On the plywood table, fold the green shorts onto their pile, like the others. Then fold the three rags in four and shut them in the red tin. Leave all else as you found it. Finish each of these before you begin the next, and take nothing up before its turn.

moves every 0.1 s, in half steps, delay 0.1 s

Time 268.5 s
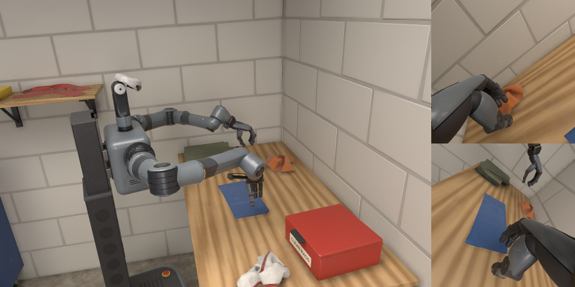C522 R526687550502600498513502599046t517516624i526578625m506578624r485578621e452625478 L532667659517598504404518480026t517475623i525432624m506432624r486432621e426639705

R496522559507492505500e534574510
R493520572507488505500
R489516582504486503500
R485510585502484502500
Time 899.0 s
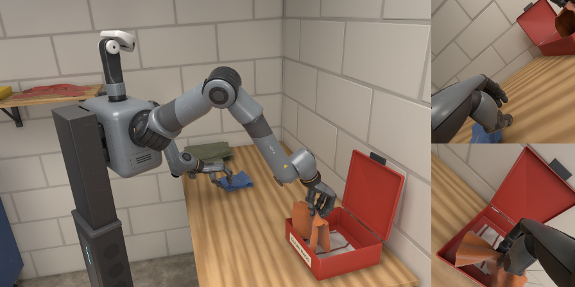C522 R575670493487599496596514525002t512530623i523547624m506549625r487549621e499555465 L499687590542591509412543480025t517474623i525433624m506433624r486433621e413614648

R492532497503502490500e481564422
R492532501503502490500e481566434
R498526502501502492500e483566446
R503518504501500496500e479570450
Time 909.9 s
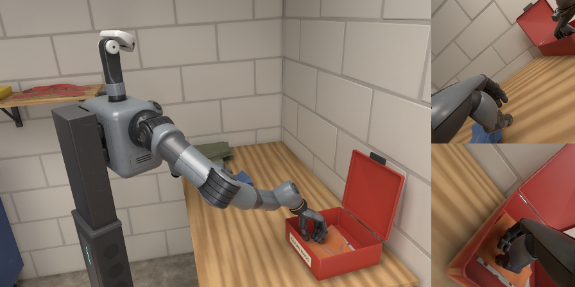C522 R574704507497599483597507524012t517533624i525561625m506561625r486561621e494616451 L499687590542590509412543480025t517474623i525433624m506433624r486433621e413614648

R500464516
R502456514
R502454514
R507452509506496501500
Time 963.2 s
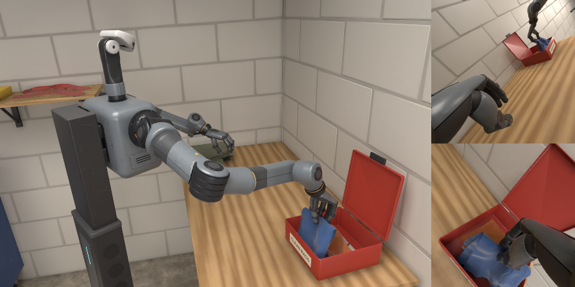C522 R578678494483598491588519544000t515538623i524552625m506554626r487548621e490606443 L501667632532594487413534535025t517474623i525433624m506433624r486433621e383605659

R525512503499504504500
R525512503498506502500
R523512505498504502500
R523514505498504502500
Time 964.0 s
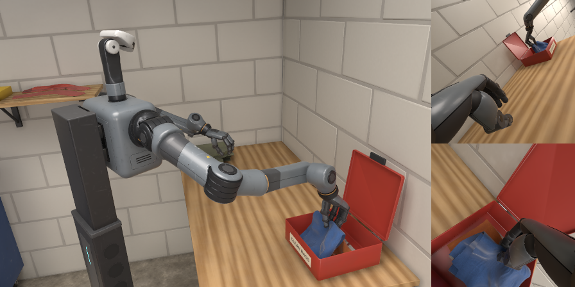C522 R587684496477597491590525537000t515538623i524552625m506554626r487548621e498614454 L501667632532594487413534535025t517474623i525433624m506433624r486433621e383605659

R519518506498504502500
R519520504498504502500
R521518503498504502500
R519518506500506500500
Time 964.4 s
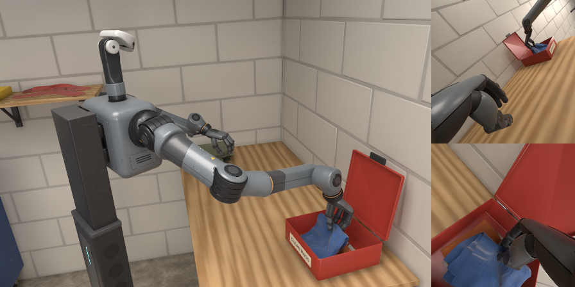C522 R592688497475596490590527534000t515538623i524552625m506554626r487548621e502617460 L501667632532594487413534535025t517474623i525433624m506433624r486433621e383605659

R519518506
R519518504499504496500
R519518504501504496500
R519518504501506496500
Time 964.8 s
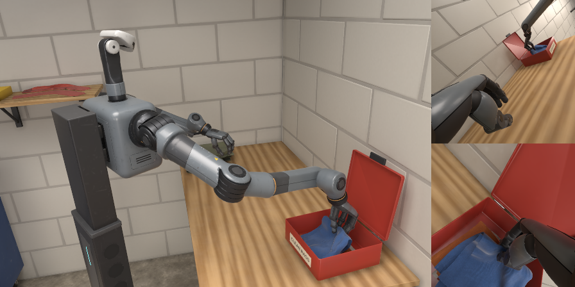C522 R596692498475597491592526531000t515538623i524552625m506554626r487548621e504620465 L501667632532594487413534535025t517474623i525433624m506433624r486433621e383605659

R519518506501506496500
R517516506501504494500
R515516504503504490500
R515514504502504488500
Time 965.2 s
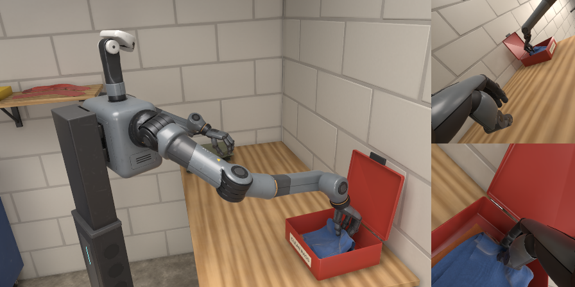C522 R600696499479597494593522528000t515538623i524552625m506554626r487548621e504623468 L501667632532594487413534535025t517474623i525433624m506433624r486433621e383605659

R514514502502504488500
R510512503503502490500
R506512501503502492500
R504508499503502492500
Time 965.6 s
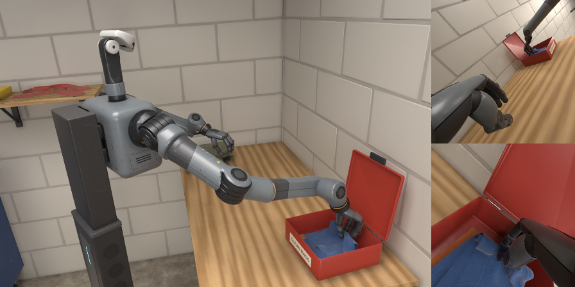C522 R603699500487599496596514526000t515538623i524552625m506554626r487548621e503625469 L501667632532594487413534535025t517474623i525433624m506433624r486433621e383605659

R502508500503500492500
hold
R500502500502500498500
hold
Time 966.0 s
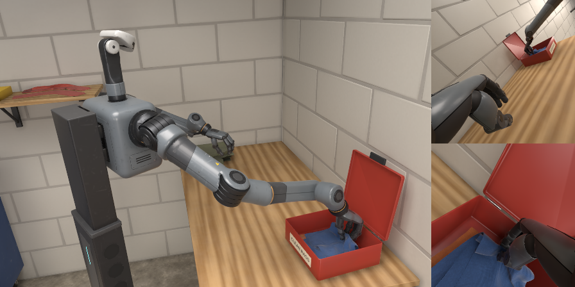C522 R603700500491600497596509526000t515538623i524552625m506554626r487548621e502626468 L501667632532594487413534535025t517474623i525433624m506433624r486433621e383605659

hold
hold
hold
R500500500500500498500t507539479i498478488m500485492
R500498500t505525489i499489494m500494495r499506500
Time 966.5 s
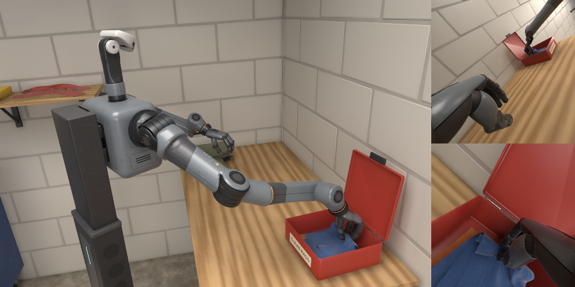C522 R604701500492600498596508526000t515538623i524552625m506554626r487548621e502626468 L501667632532594487413534535025t517474623i525433624m506433624r486433621e383605659

R500498500500500498500t503501498i501507499m500508498r499513500
R502498500t502487500i501516500m500513499r498518501
R502498500502500498500t502483501i502516500m500514499r499512500
R500498500502500498500t501484501i501513500m500509500r499509500
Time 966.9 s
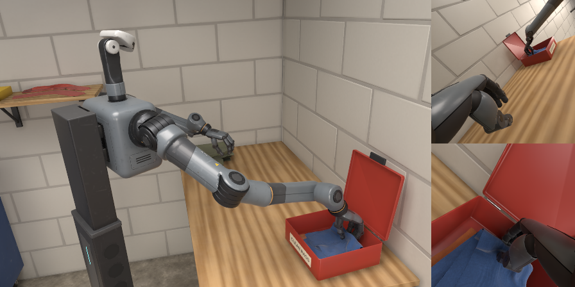C522 R604700500493600498596507526019t517530623i525565624m506566625r486564622e502626468 L501667632532594487413534535025t517474623i525433624m506433624r486433621e383605659

R500498500t500493501i500504500r500505499
R504496501501500496500t500499500
R504492503501500494500 L500500502
R503488504501500494500m500503501
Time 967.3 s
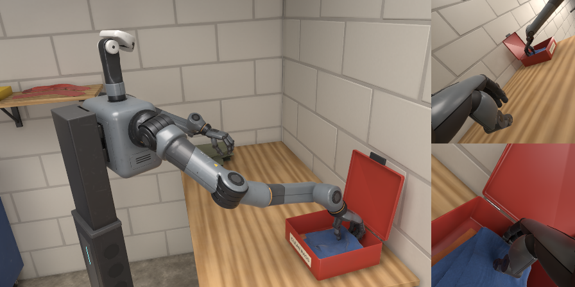C522 R604700500496600499597504526028t517524623i526570624m506567624r485569621e501626466 L501667632532594487413534535025t517474623i525433624m506433624r486433621e383605659

R502484502501500494500
R502482502501500494500m500504501e496490484
R500476500501500494500
R498468500501498496500
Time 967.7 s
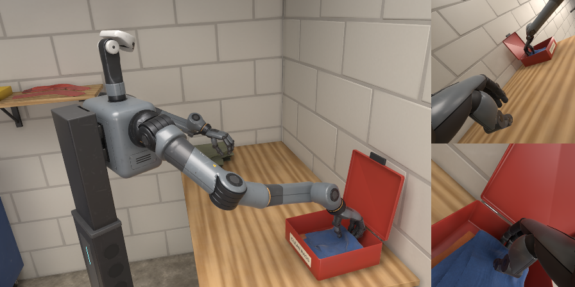C522 R604696501500600500597500526029t517524623i526569624m506570625r485569621e499625463 L501667633532594487413534535025t517474623i525433624m506433624r486433621e383605659

R496464499502498498500m500500499
R496464499502500498500m500498499
R494466497m500498500 L500500498
R492466499500500498500
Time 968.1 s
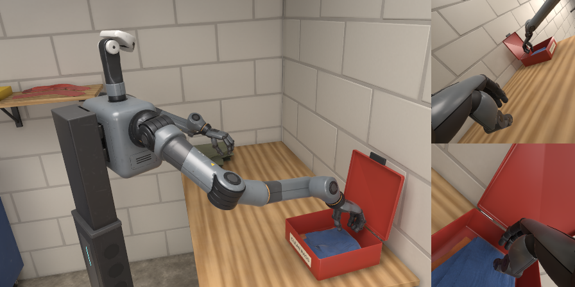C522 R603689500502600500597498526029t517524623i526569624m506570624r485569621e498621459 L501667632532594487413534535025t517474623i525433624m506433624r486433621e383605659

R481464507499500496500
R467464512
R459466514502500500500
R460464515502500500500
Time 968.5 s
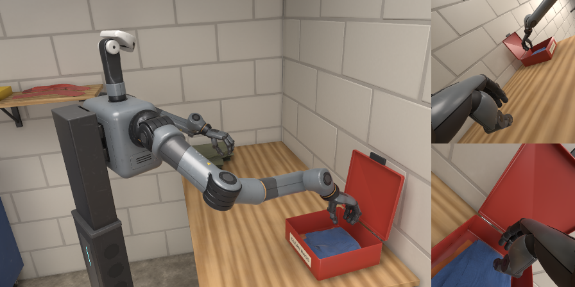C522 R597681502504600501597496526029t517524623i526569624m506569625r485569621e494618452 L501667632532594487413534535025t517474623i525433624m506433624r486433621e383605659

R460466515
R464468515500500498500
R477482509
hold
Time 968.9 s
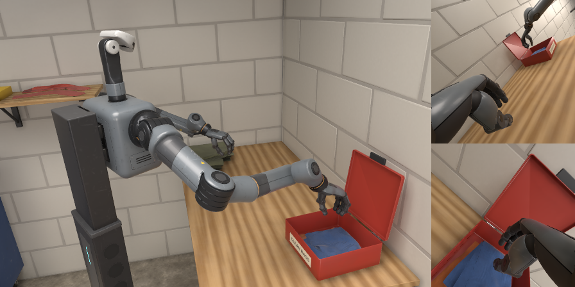C522 R590675505506600501597494526029t517524623i526569624m506569625r485569621e490615447 L501667632532594487413534535025t517474623i525433624m506433624r486433621e383605659

R500500502
hold
R500504498t500502500i500498500m500497500r500498500
R496520484496500503500t500504500i500496500m500494500r500496500
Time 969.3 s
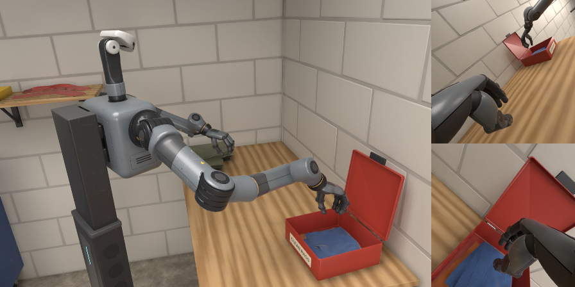C522 R590675505505600501596495526028t517525623i526569624m506569625r485569621e490615447 L501668632532594487413534535025t517474623i525433624m506433624r486433621e383605659

R490540471493500505500r500496500 L498498500
R489550463491502505500t500504500i500496500m500495499r500496500
R491550461491502505500t500503500i500496500r500496500
R491550465491502505500t500503500i500496500m500498500r500496500
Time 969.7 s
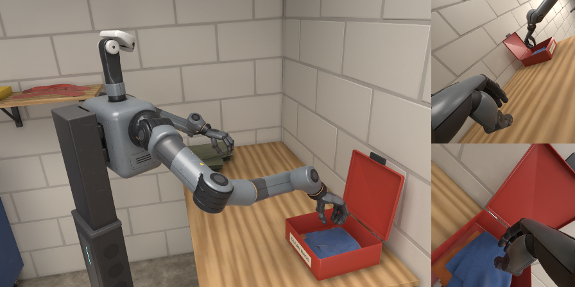C522 R588685498501600495597500525018t517529623i525564624m506562624r486564621e489617447 L501667632532594487413534535025t517474623i525433624m506433624r486433621e383605659

R489550465491502505500t500501500i500499500m500501500
R490546473490500503500t500508498i500496499m500498499
R491542475490500501500t499501500i500499500m500499500 L500500500
R491540479490500499500t500505499i500497499e496510503
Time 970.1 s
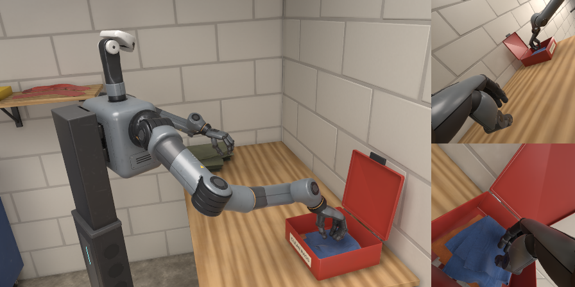C522 R586695491499599488597504524010t517534622i525561624m506561624r486561621e488620448 L501667632532594487413534535025t517474623i525433624m506433624r486433621e383605659

R491538481492500499500t501513496i499493498m500496499
R495530491494500499500t500501500i500499500m500499500
R496522499498500500500t501506498i500497499m500498499 L500500500
R496518503t499491503i500505502m500502501
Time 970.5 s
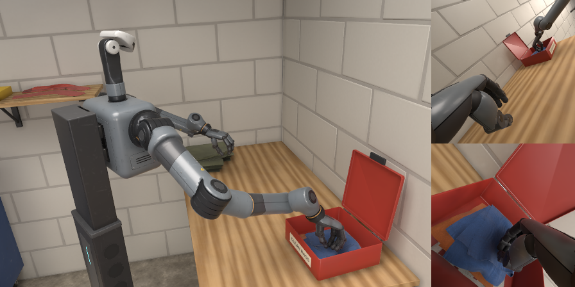C522 R584702489499599483597505524003t517539621i524557623m506559624r486561621e487622449 L501667632532594487413534535025t517474623i525433624m506433624r486433621e383605659

R499516504m500502501
R499510506
R497504510
R496502513
